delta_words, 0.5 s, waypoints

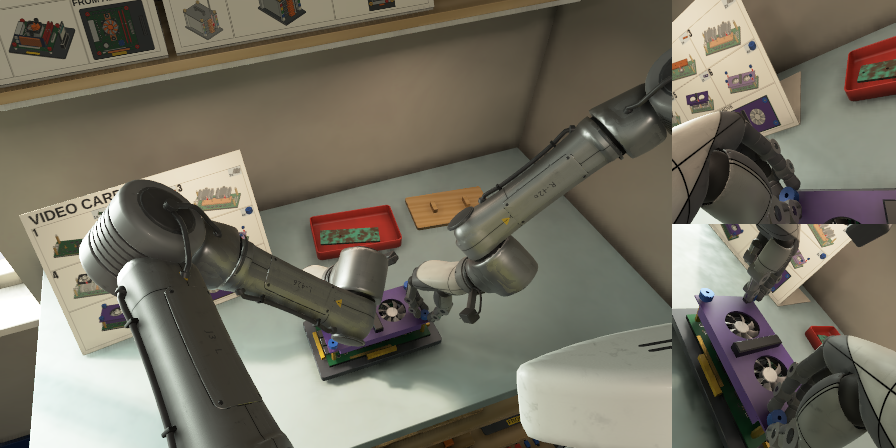R 147 828 567, 0 100 0, -77 0 64, 7, tips 17 40 134, 27 64 135, 7 61 134, -11 46 60. L -54 829 579, 0 100 0, 77 0 -64, 7, tips 17 -39 133, 26 -62 135, 7 -62 135, -11 -46 60. Base. Camera 1734, -2 72 70, 100 3 0

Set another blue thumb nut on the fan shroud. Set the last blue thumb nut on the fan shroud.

R left 3 down 1 near 3 cw 64 tipright 1 close 7t497517493i497489496m499495498r500499500 L left 2 away 1 cw 64 close 7t500476490i498512495m499511494r500501501 B500500500
